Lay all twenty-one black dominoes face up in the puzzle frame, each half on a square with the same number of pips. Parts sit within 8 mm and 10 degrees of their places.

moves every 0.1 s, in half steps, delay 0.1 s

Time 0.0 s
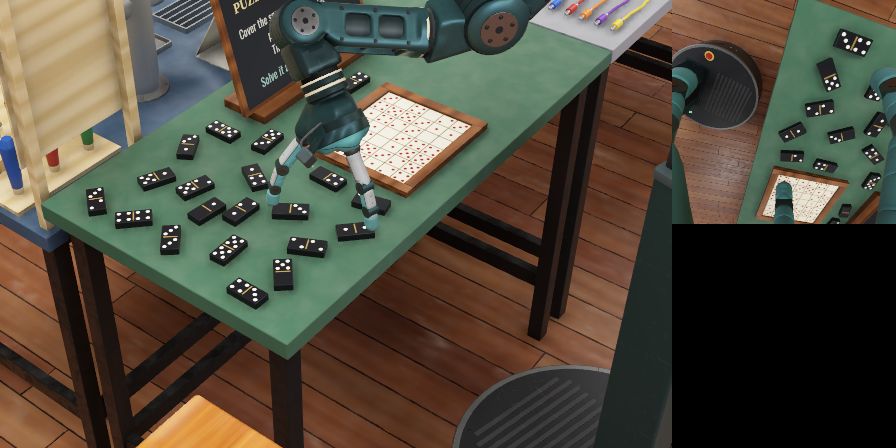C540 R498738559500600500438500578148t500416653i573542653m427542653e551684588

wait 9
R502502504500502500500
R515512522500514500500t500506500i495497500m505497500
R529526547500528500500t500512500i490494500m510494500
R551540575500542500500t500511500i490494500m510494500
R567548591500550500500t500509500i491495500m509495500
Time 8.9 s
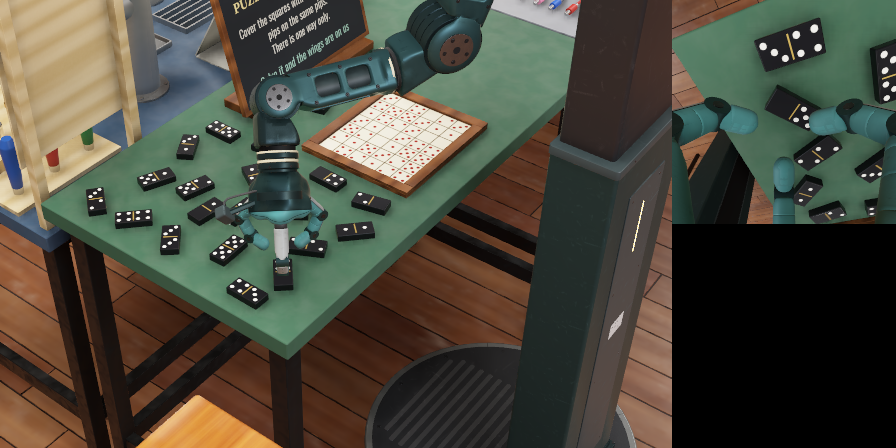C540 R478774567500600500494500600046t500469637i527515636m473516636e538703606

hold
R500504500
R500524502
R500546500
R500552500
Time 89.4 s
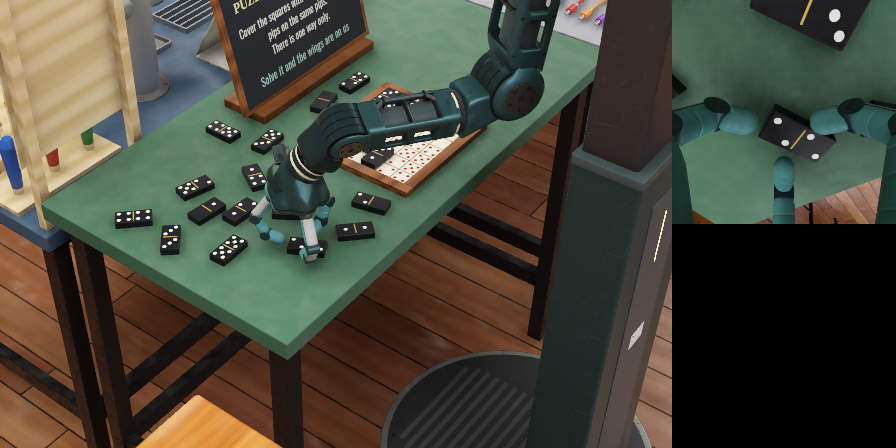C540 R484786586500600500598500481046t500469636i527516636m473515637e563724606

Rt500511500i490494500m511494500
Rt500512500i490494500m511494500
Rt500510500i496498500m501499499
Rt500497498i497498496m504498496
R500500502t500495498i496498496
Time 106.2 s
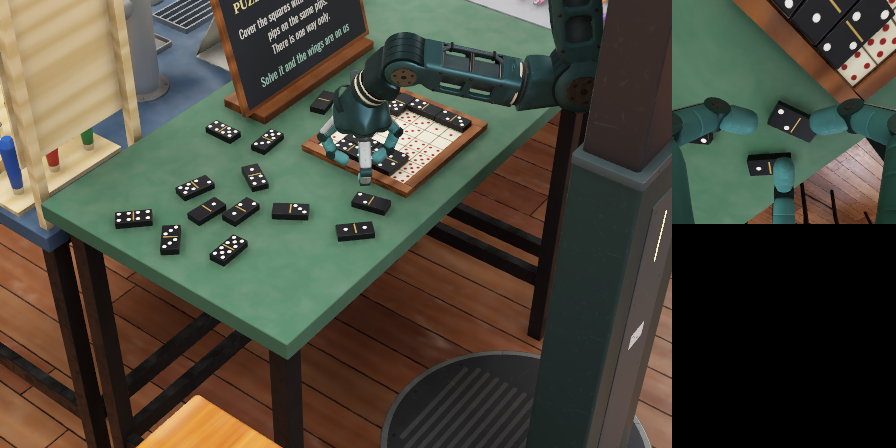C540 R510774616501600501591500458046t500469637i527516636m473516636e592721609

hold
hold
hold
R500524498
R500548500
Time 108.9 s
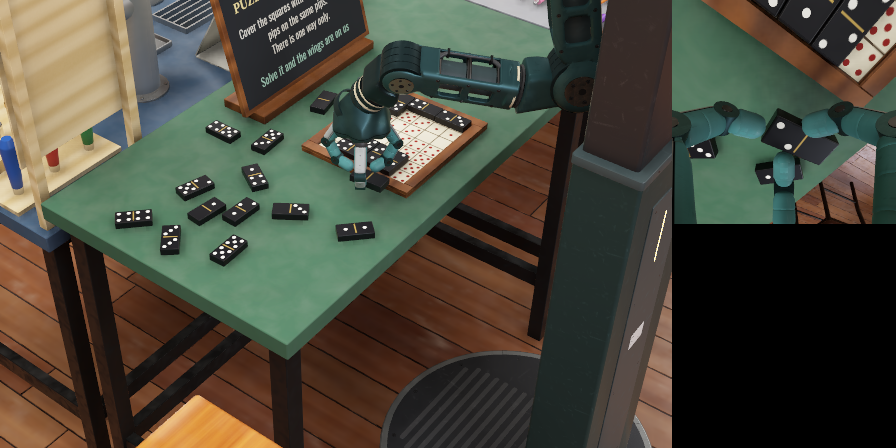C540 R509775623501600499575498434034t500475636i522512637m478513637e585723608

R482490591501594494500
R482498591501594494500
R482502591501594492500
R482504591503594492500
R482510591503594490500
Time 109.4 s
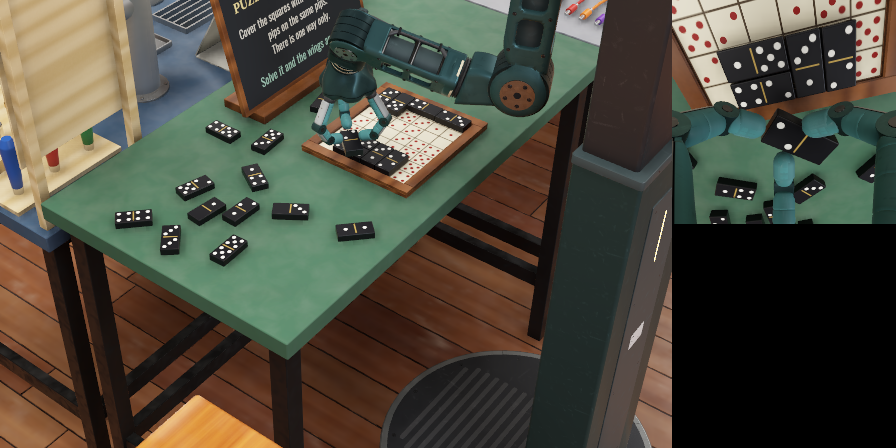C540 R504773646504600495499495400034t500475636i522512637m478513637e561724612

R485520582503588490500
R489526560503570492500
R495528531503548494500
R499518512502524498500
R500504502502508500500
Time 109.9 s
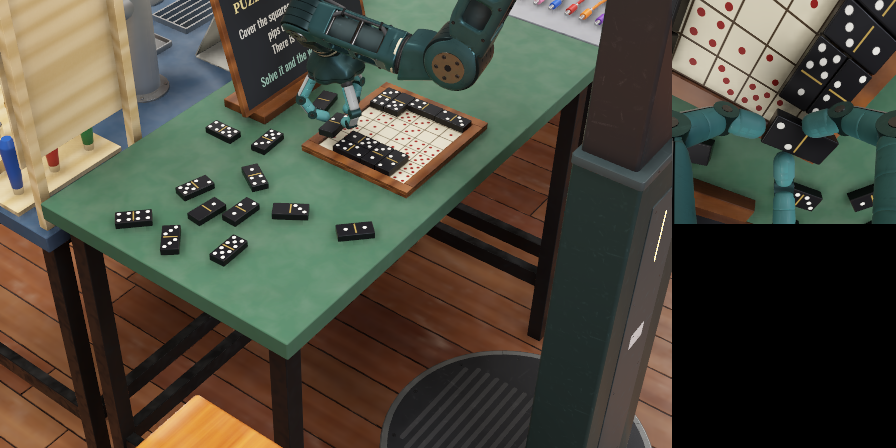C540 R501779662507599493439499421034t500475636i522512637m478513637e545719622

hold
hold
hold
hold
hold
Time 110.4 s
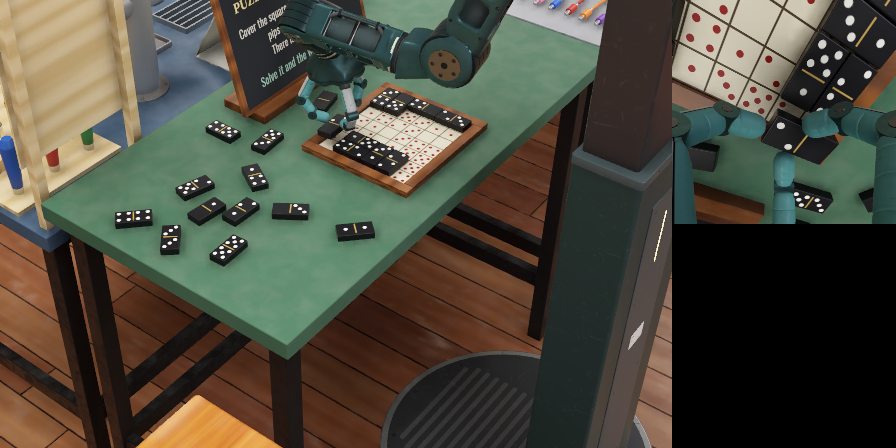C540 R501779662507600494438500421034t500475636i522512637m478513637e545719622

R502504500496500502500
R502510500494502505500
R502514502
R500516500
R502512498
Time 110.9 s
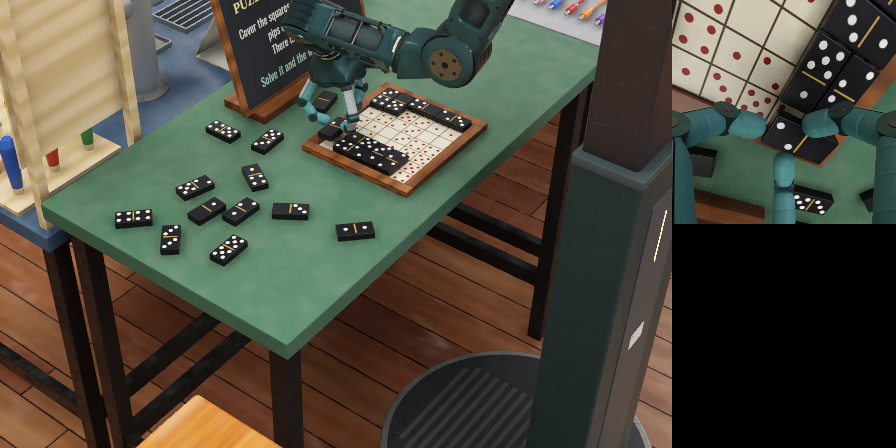C540 R501781662505599491437496422034t500475636i522512637m478513637e545719622

R504506496
R504506498
R502508500
R500508498
R498506498
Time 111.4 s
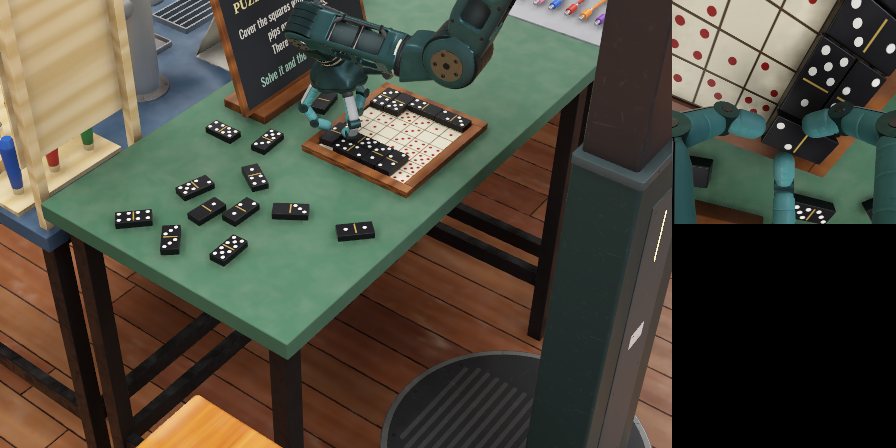C540 R502784661505599491437497422034t500475636i522512637m478513637e546720622

R498502498
hold
hold
R500500500
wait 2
Rt500499500i499499499m502499498
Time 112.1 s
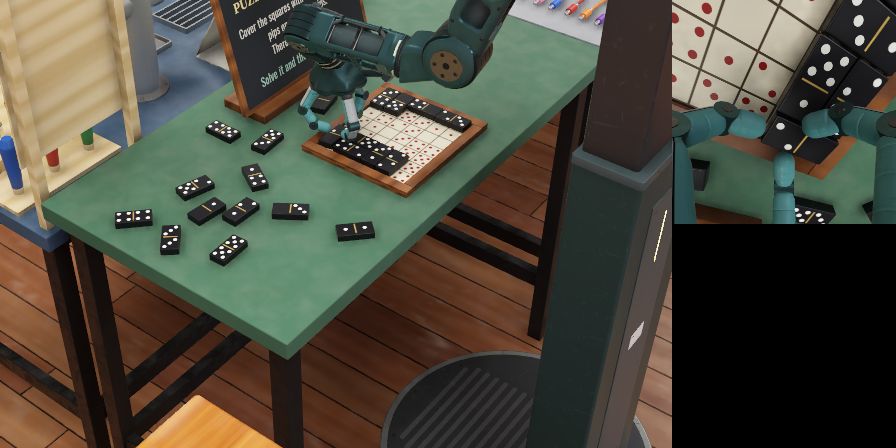C540 R501784661505599491438496422034t500475636i522512637m478513637e546720622

Rt500496500i503502499m498501499
Rt500494501i505503500m495503500
Ri505503500m495503500
hold
R500498500t500499500
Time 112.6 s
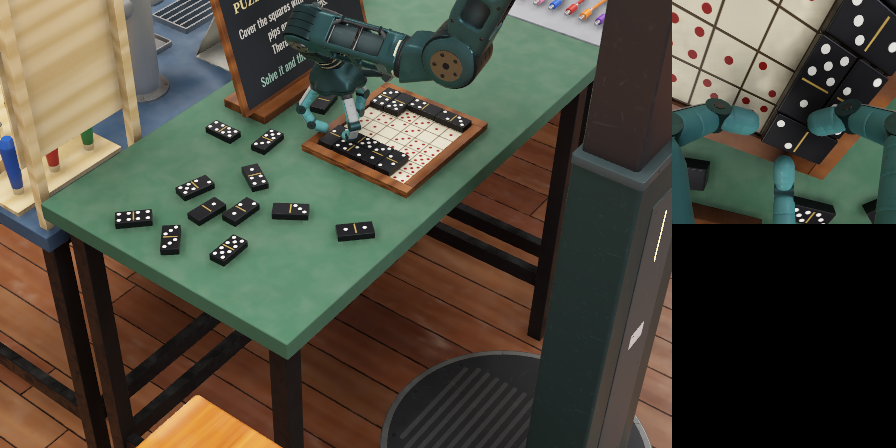C540 R501784661505600491438496422045t500469637i527515636m473515636e546720622

R500492500
R498482500
R492468501502498500500
R480458500504496502500
R446460500504494504500
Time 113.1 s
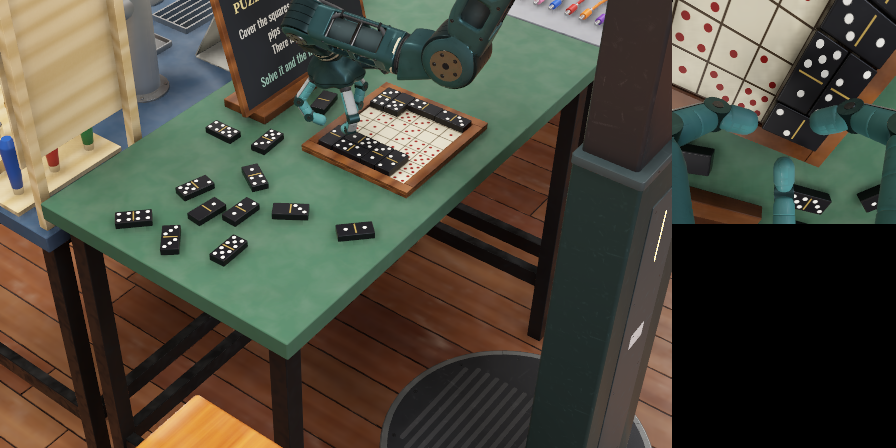C540 R499778661505600493439497421046t500468637i527516636m473516636e545719622

R411468500506494503500
R391482500508492503500
R391494500507492505500
R413500498505494506500
R441500497
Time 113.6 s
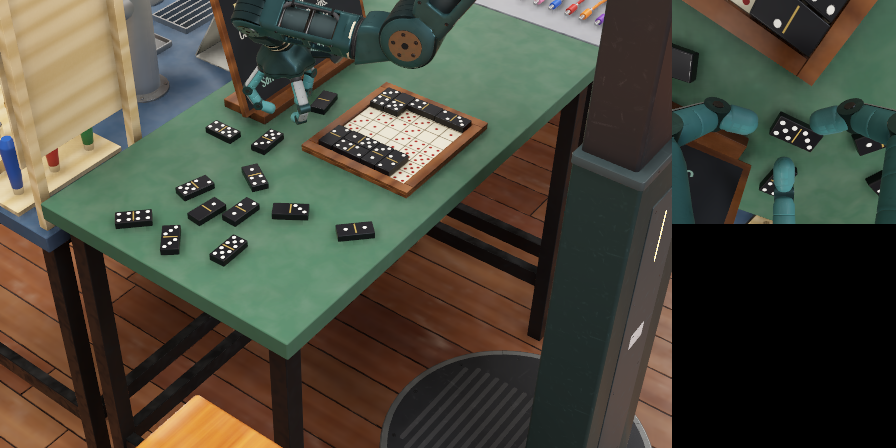C540 R474774661502600499444500417046t500468637i527516636m473516636e525710625

R472498499502500504500
hold
hold
hold
R500526500
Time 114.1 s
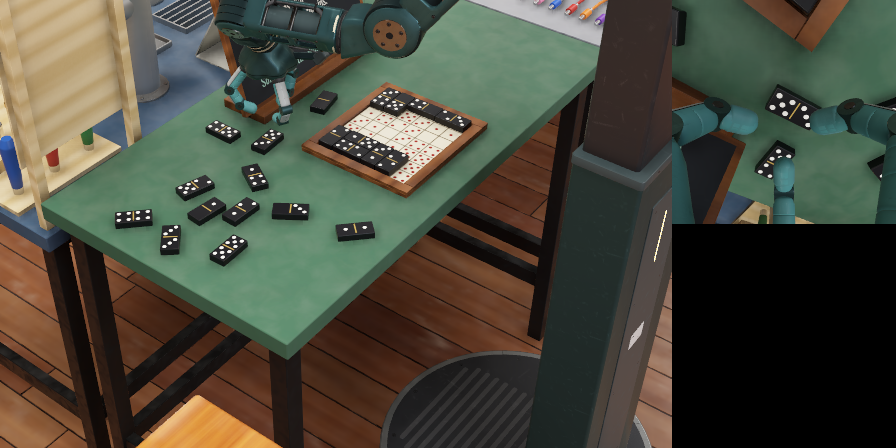C540 R470774661500600500444500417046t500468637i527516636m473516636e523708625

R500550500
R500556500
R500548500500498500500
R500532500
R500516500
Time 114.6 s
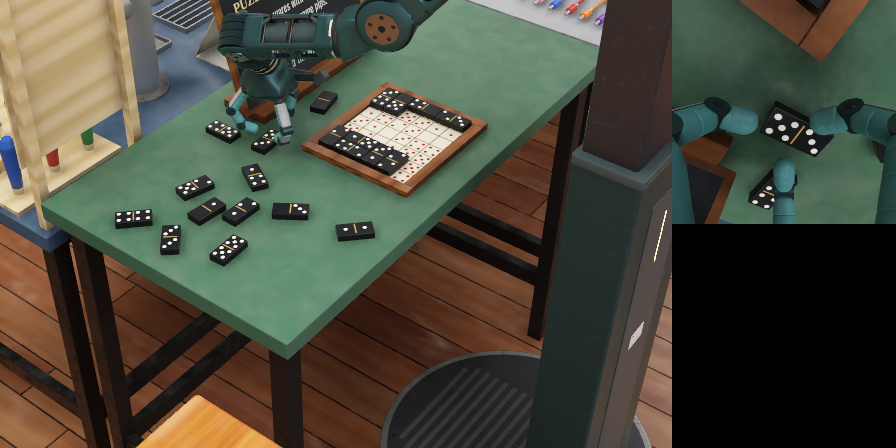C540 R470786661500600500445500417046t500468637i527516636m473516636e519705626

R500504500
hold
hold
hold
Rt500504500i495497500m505497500
Rt500510500i490495500m510494500
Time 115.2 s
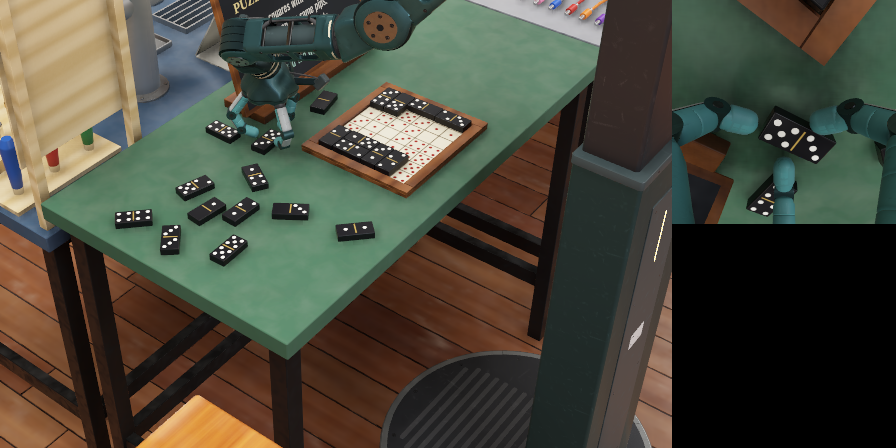C540 R470786661500600500445500417044t500469637i526515636m474515636e519705626

Rt500512500i490494500m510494500
Rt500511500i490494500m510494500
Rt500497499i498499498m502499498
Rt500497498i496498496m504498496
R500498500
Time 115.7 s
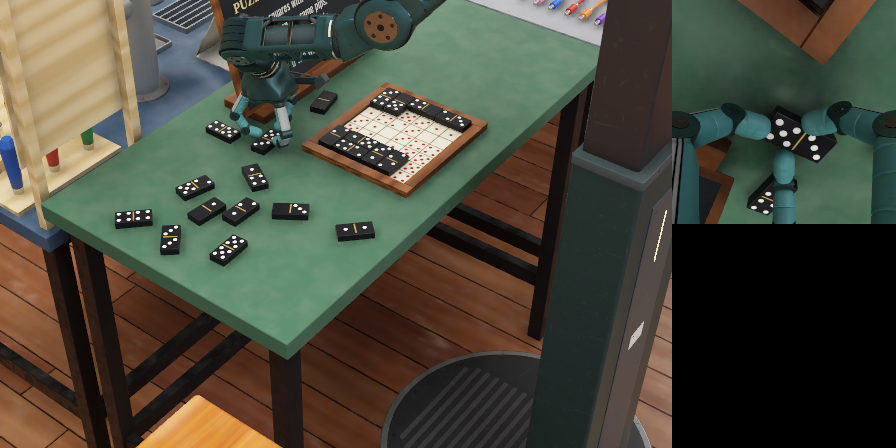C540 R471786661500600500445500417033t500477636i522513638m478512638e519705626

R500484500
R504472500500504502500
R506464499500508504500
R500460498501530512500
R485460492505566526500
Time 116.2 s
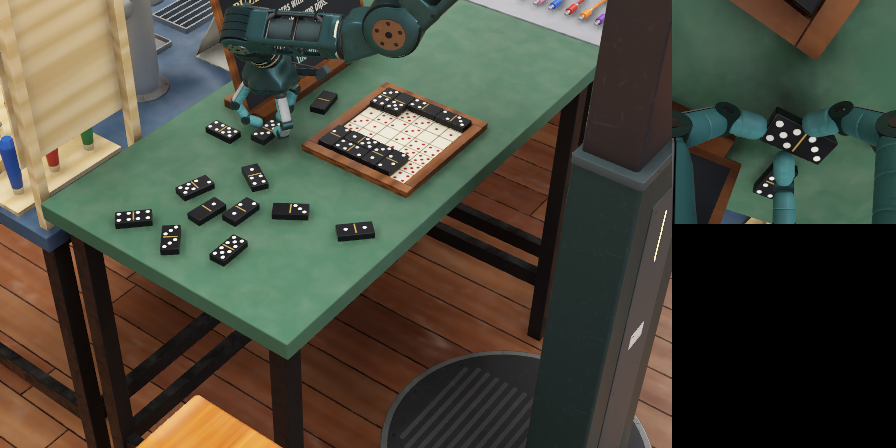C540 R471779660496600501436498423033t500476636i522513637m478512637e523708625

R470466487505590540500
R466474488499594546500
R469484495491594547500
R474492505481596544500
R487498512470596536500
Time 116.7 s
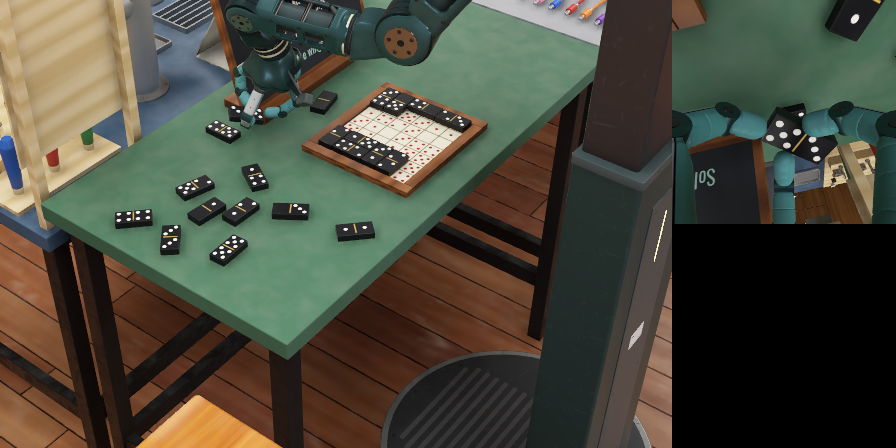C540 R462773659463592515407463498033t500476636i522513637m478512637e528711625

R500500516463596526500
R516500518458596521500
R534500518455596515500
R556500516455596511500
R578500513458598507500
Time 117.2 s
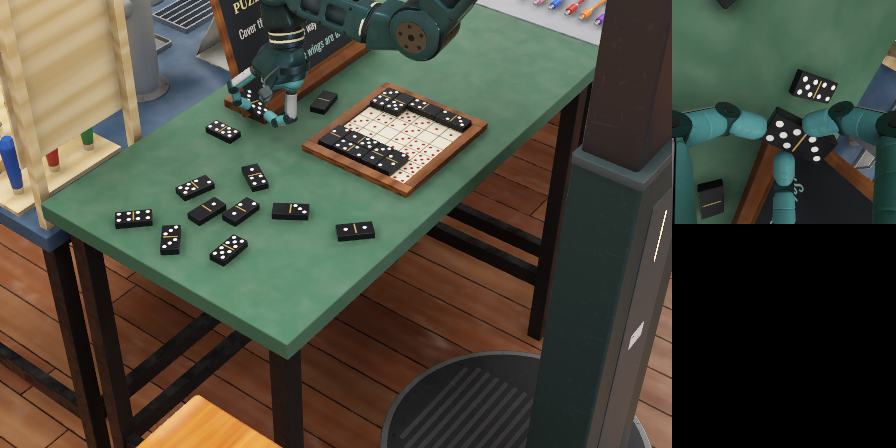C540 R468772663462591516452466581033t500476636i522513637m478512637e537714631

R602504511462596498500
R620508509463592490500
R622514510464590482500
R612522513461592474500
R588524514465582474500
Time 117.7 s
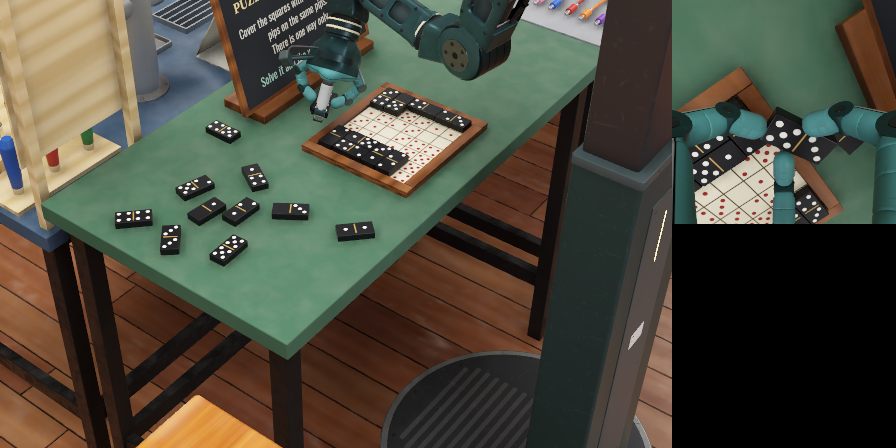C540 R499775666485599507534499594033t500476636i522513637m478513637e555721628

R557524510473562477500
R529516505484538484500
R510506503
hold
hold
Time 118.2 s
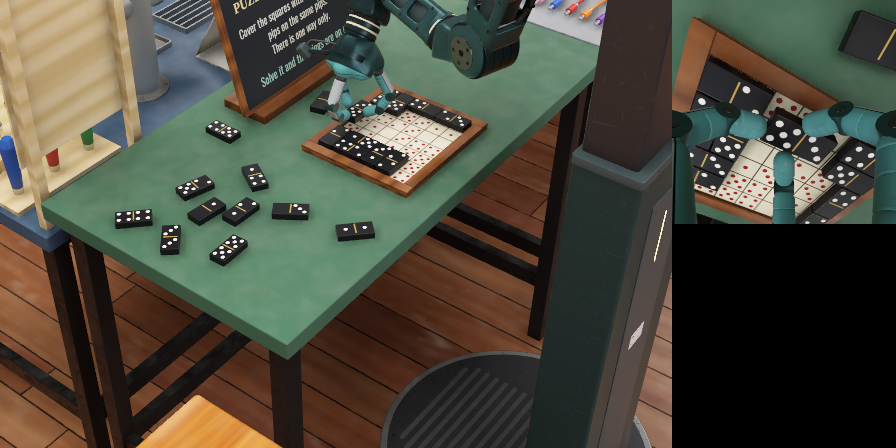C540 R507779668497600496561505579033t500476636i522513637m478513637e557721629

R500500500500500500500
hold
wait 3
R500502500
R500508500
R500512500
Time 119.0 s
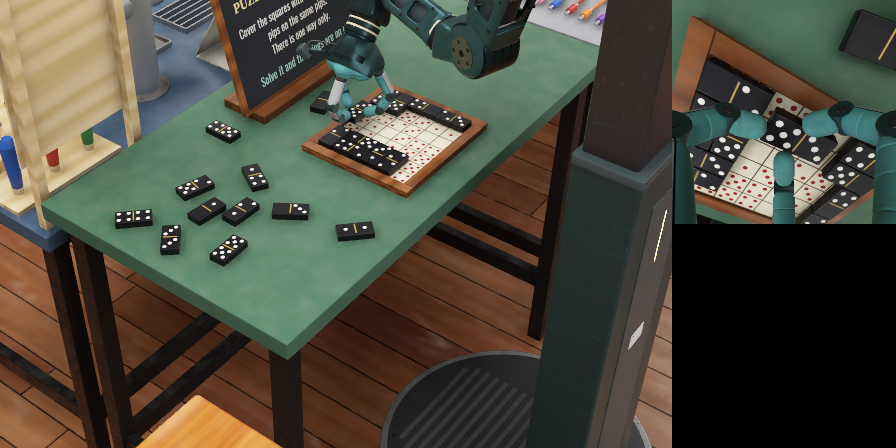C540 R507780668497600496561505579033t500476636i522513637m478513637e557721629

R500514500
R498516498
R498516496
R496510498
R494506499
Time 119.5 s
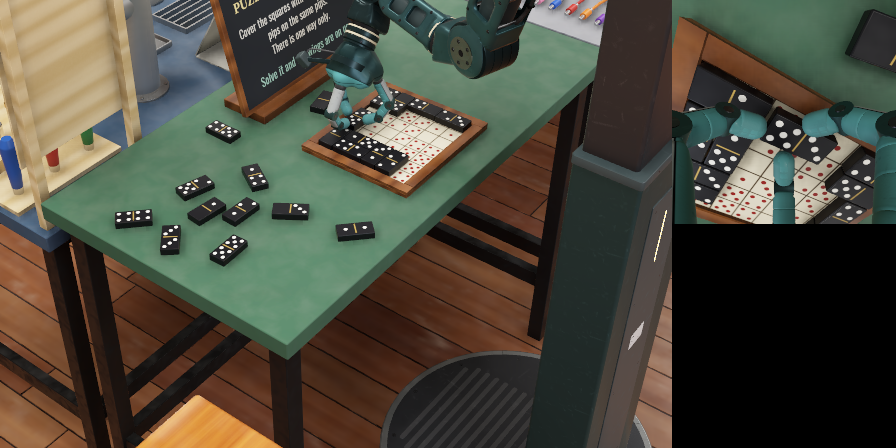C540 R507784667497600496562505579033t500476636i522513637m478513637e556721629

hold
hold
hold
hold
Rt500499500i497498498m503498498
Rt500496500i500500498m500500498
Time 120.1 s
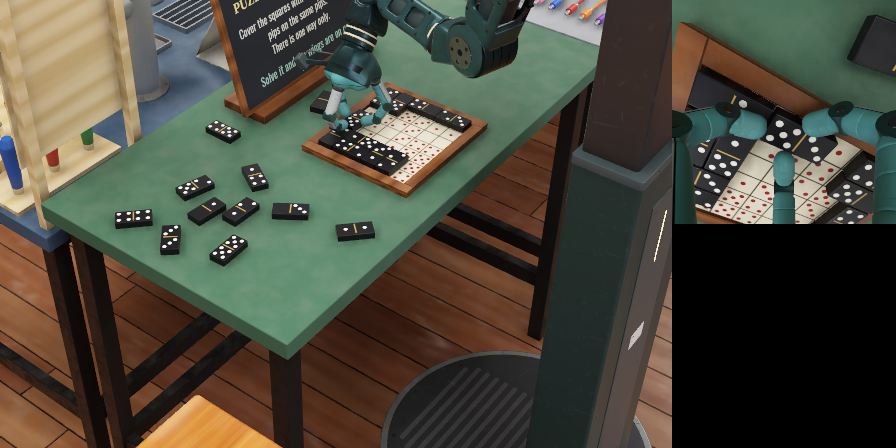C540 R506784667497600496561505579033t500476636i522513637m478513637e556720629

Rt500494501i504502499m496502499
Rt500494501i505503500m495503500
Ri505503500m495503500
hold
R500496500
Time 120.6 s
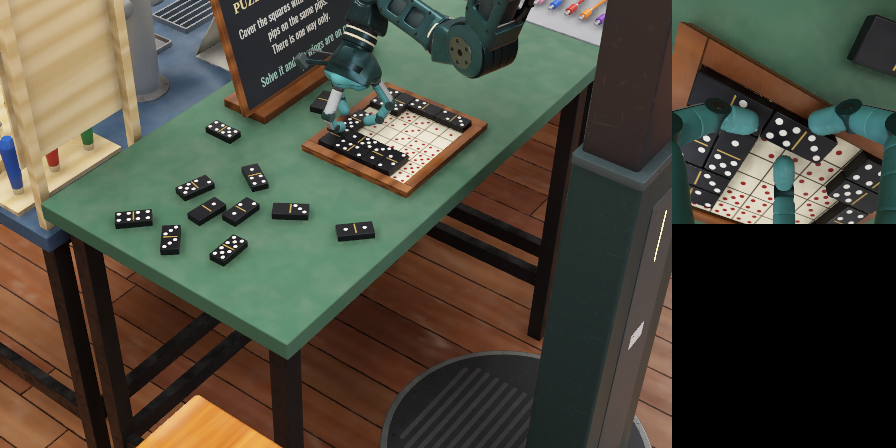C540 R506784667497600496561505579046t500469637i527516636m473515636e556720629

R500486500
R501476492500502500500
R501466478500508500500
R500462450500514498500
R496466414502520498500
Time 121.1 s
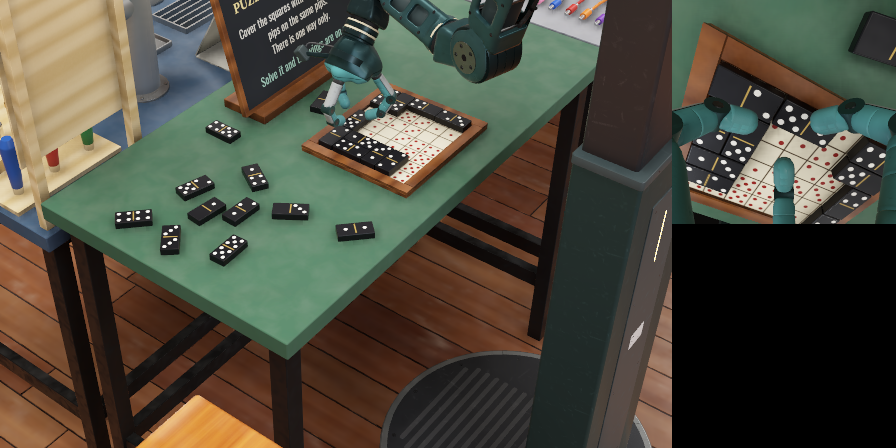C540 R506777662498600497566504575047t500468637i528516636m473516636e559722624

R495478388502524498500
R494490378500526498500
R494496378500526500500
R492498378500526500500
R492500380500526500500
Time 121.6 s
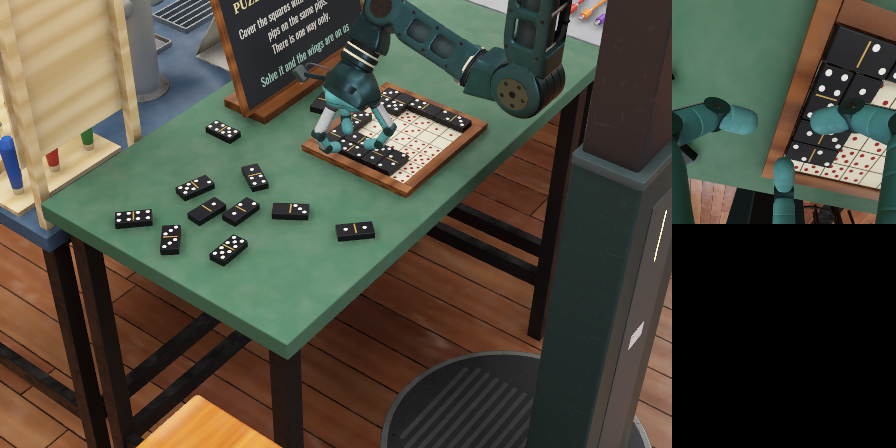C540 R505774630499600499582501558047t500468637i528516636m473516636e575724606

R492502380500526500500
R493502382500526500500
R491500384500524500500
R491500400500520500500
R494500426500516500500
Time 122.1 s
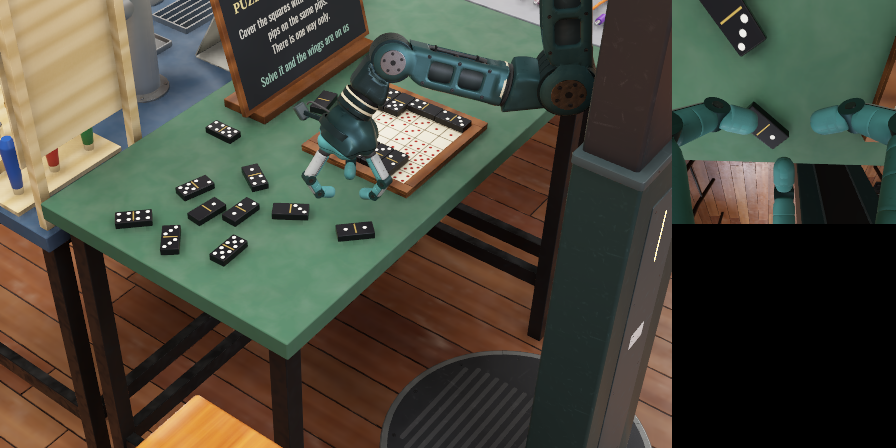C540 R503774600500600500592500538047t500468637i528516636m473516636e585723610

R497500456498510500500
R498500480
hold
hold
hold
R502524502
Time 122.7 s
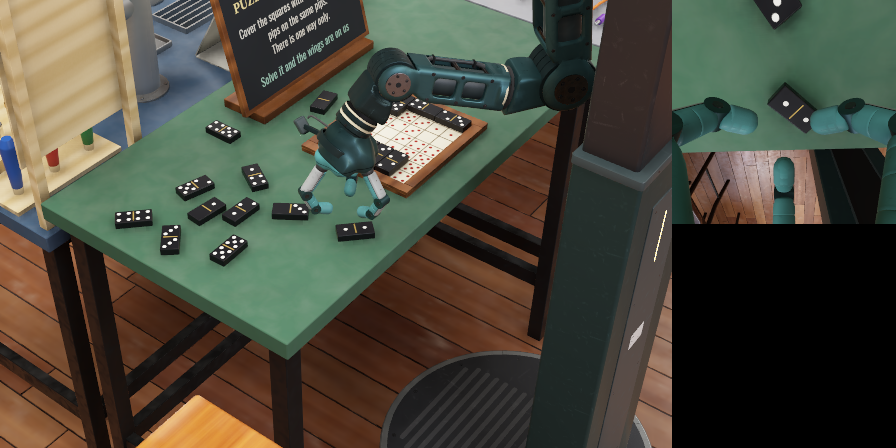C540 R503774594500600500594500534047t500468637i528516636m473516636e584723611

R502548502
R502556500
R500548500
R500532500
R500516500
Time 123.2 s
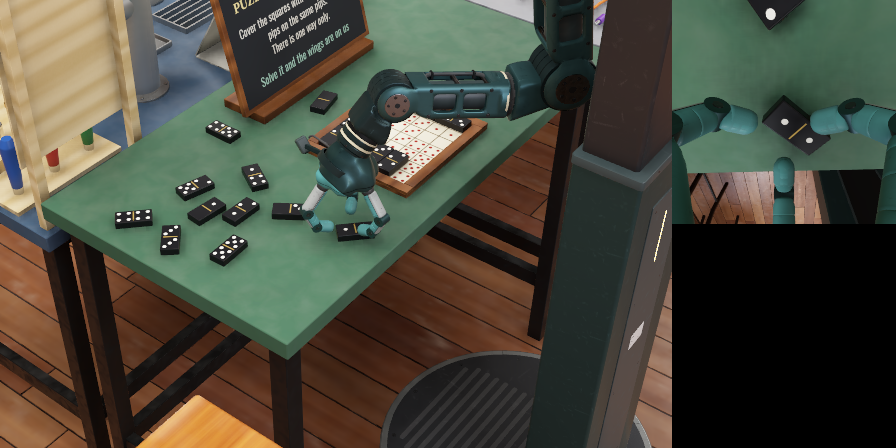C540 R503785594500600500594500534047t500468637i528516636m473516636e585723611

R500506500
hold
hold
Rt500502500i498499500m502499500
Rt500507500i493496500m507496500
Rt500510500i490494500m510494500
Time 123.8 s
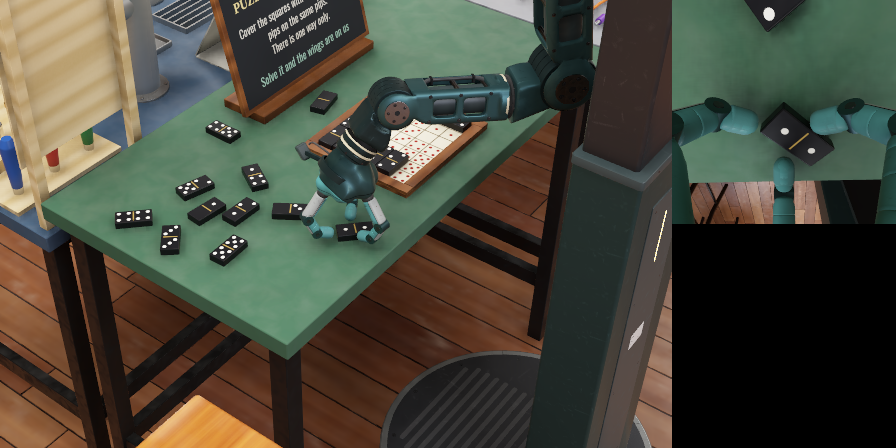C540 R503786594500600500594500534042t500471637i525515636m475515636e585723611

Rt500512500i490494500m510494500
Rt500510500i496498500m504498500
Rt500497498i497498497m503498497
R500500500
R500490502
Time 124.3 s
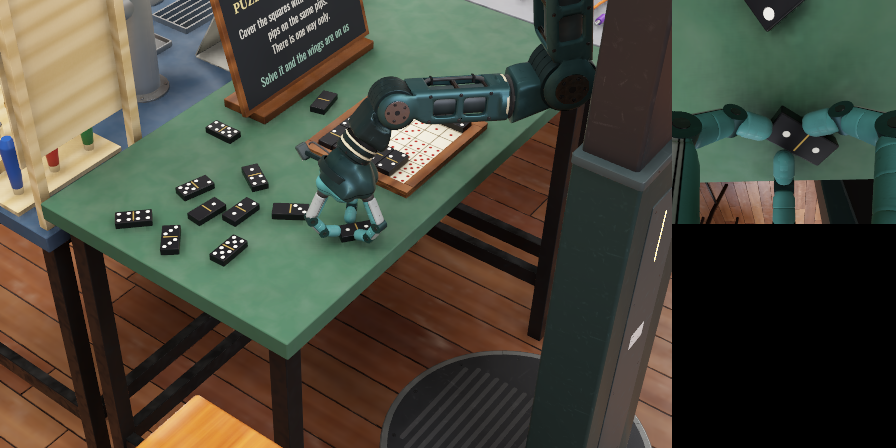C540 R503786594500600500594500534033t500477636i522513637m478512637e585723611

R502480504
R505470507
R510462517500502498500
R523452542493512493500
R536448568486524485500
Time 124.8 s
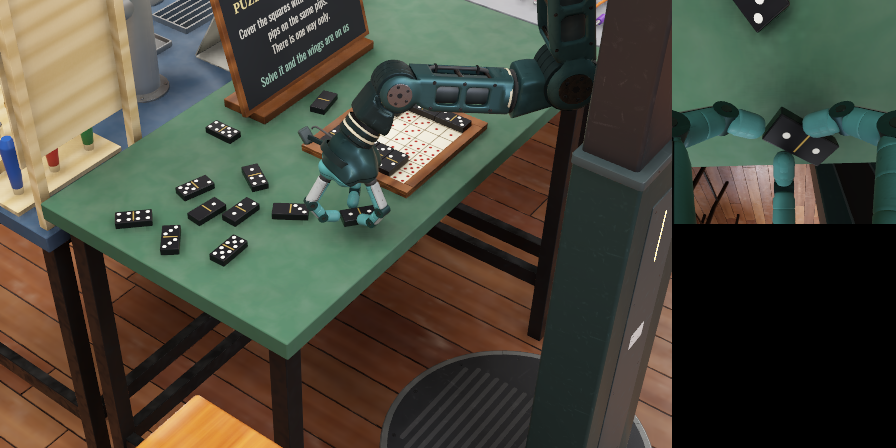C540 R506777599502600498595499531034t500475635i522513637m478512637e588722610

R548460589486532479500t500501500
R558476602487536477500
R561490610491540477500
R561496612498540480500
R563500612506538485500
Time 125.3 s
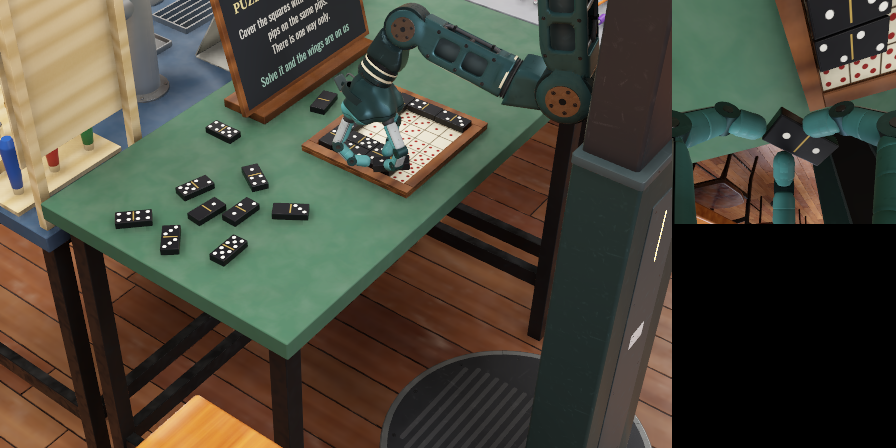C540 R521771625516597484599484499034t500476635i522513637m478512637e584723600

R565500611513538490500
R565502609520538496500
R565506609526538499500
R564518605531538505500
R562530600531536511500
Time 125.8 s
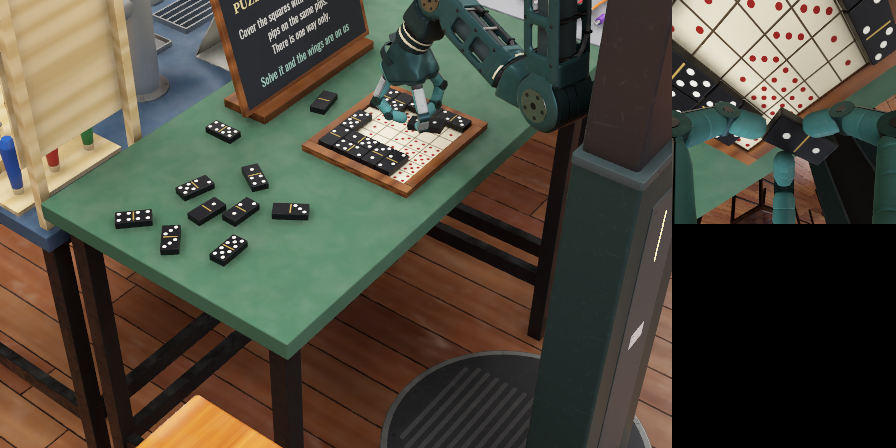C540 R537773655512599495591487461034t500476635i522513637m478512637e579722594

R544536569527526509500
R524534537519518506500
R510522515510510503500
hold
hold
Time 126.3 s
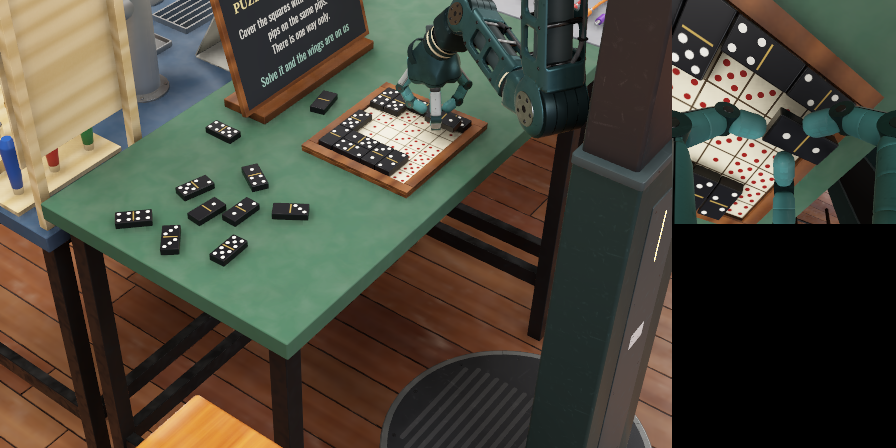C540 R543779665507600507585498447034t500476635i522513637m478512637e577722590

R500500500
hold
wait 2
R500504502497504494500
R499510506493510491500
R499514506493508495500
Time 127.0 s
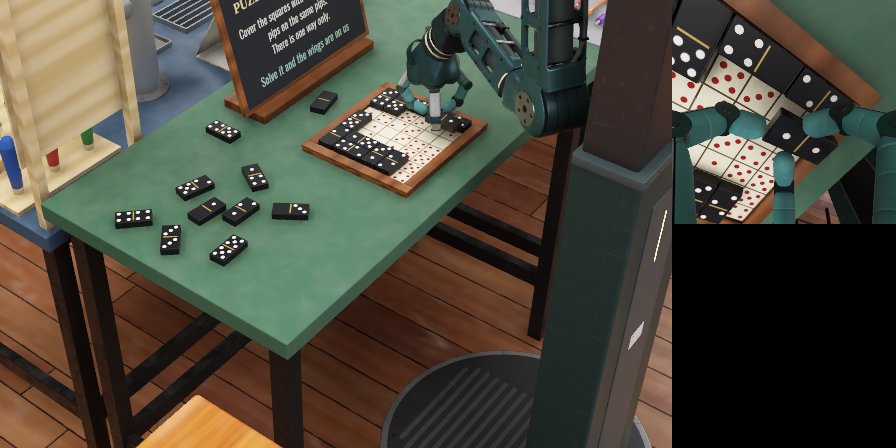C540 R543780666511599505583494444034t500476635i522513637m478512637e577722592

R498516502
R500514502
R502514502
R506510501
R506506499500502500500
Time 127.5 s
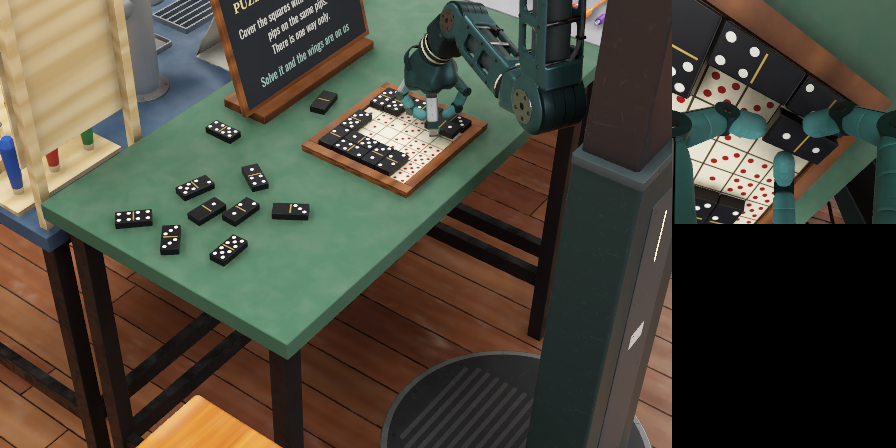C540 R544784666511599504582493443034t500476635i522513637m478512637e577722593

R504502500
hold
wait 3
Rt500498501i499500499m501500499
Rt500495501i503502499m497502499
Rt500494501i505503500m495503500
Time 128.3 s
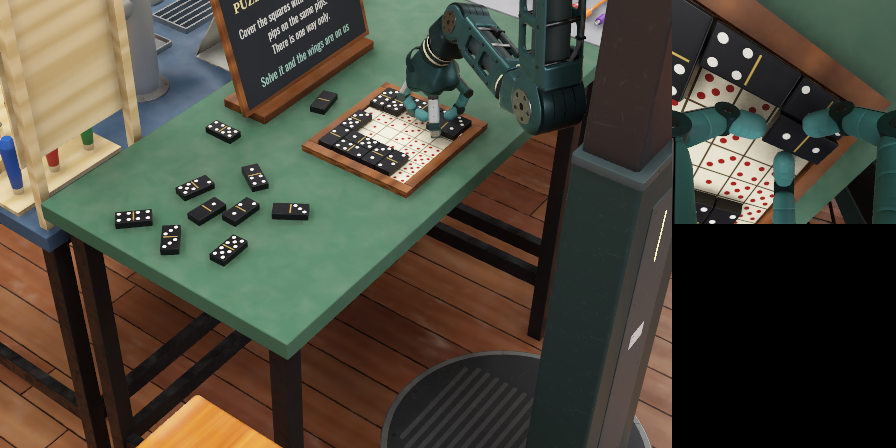C540 R544784666511599503582493443034t500475636i522513637m478513637e577722593

Rm495503500
hold
R500498500t500499500
R500490500
R498480498500498500500
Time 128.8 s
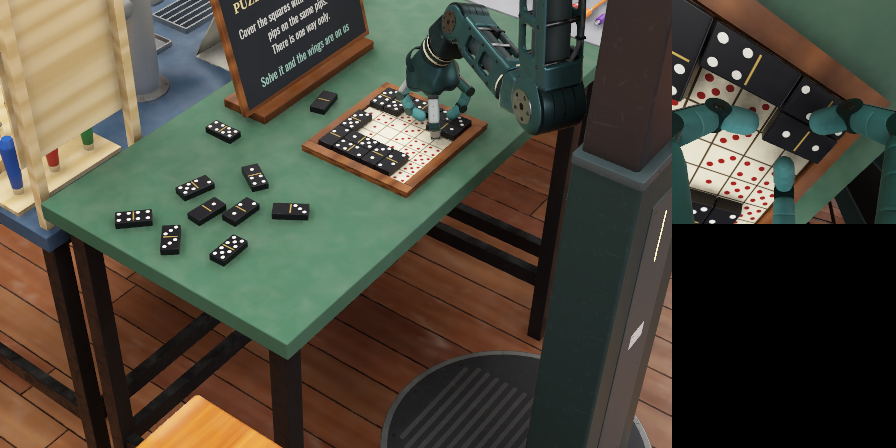C540 R544784666511599503582493443046t500469636i527516637m473516636e577722593

R485470492498488502500
R466462482496476502500
R431462462494464503500
R405468444494454505500
R394478434494452505500
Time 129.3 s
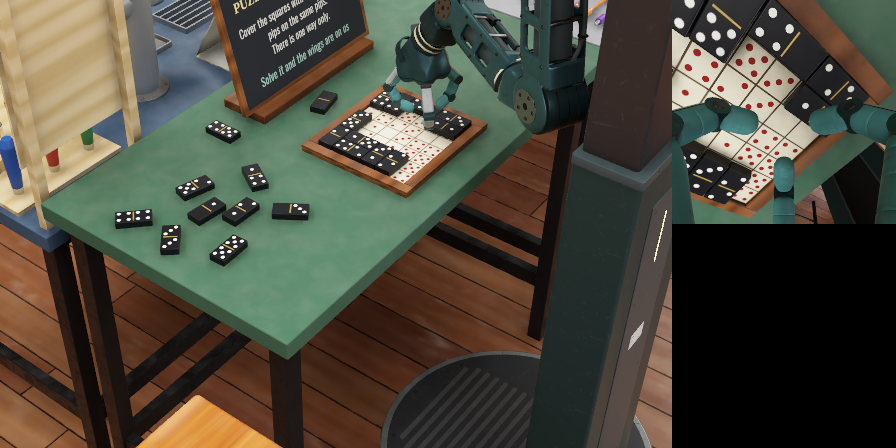C540 R534775660509600503592493461046t500469636i527516637m473516636e579723596

R393488428497454506500
R393496426496458504500
R395498425496460504500
R395500427494460503500
R395502429494460503500
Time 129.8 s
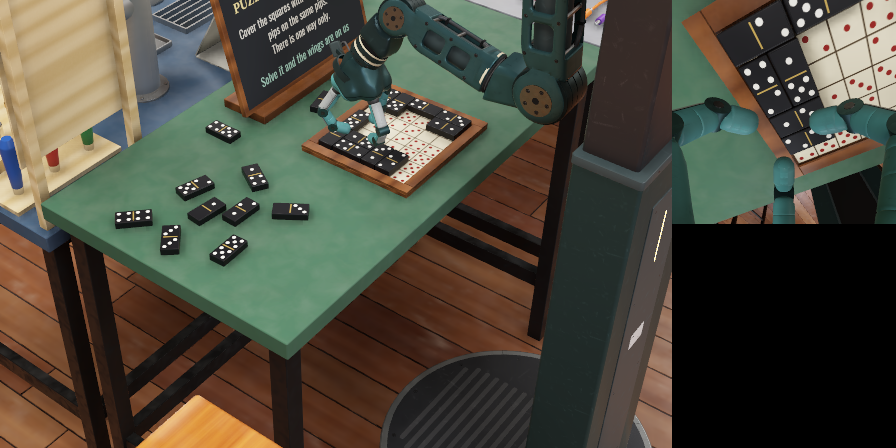C540 R506773640505600504600495501046t500469636i527516637m473516636e575724606

R391500430494460503500
R393500428494460505500
R393500428496460504500
R395502427496460504500
R393502428496460504500
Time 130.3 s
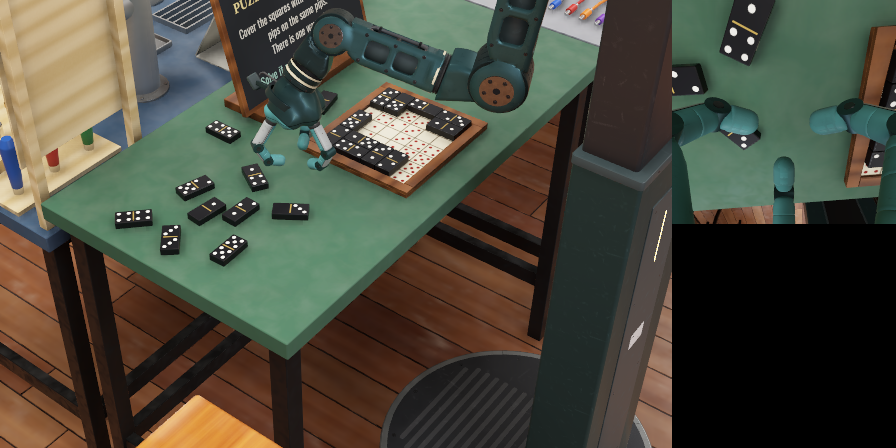C540 R478773621502600502593497538046t500469636i527516637m473516636e554723612

R400502433496462502500
R419502447496470502500
R446504466496480502500
R474502483498490502500
R491500495498496502500
